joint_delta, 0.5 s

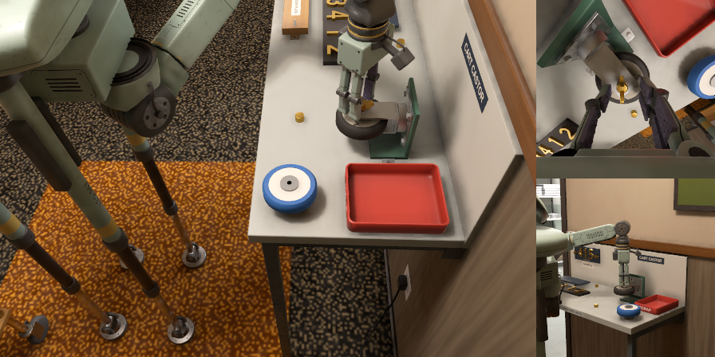R joints -57 113 68 103 62 104 -14, 659 -6 976, 0 0 -100, -65 -76 0, 46. Torso joints 548. Camera 579 -626 1549, -11 60 -79, 99 7 -8

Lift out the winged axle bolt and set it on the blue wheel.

R511500508483506501509460
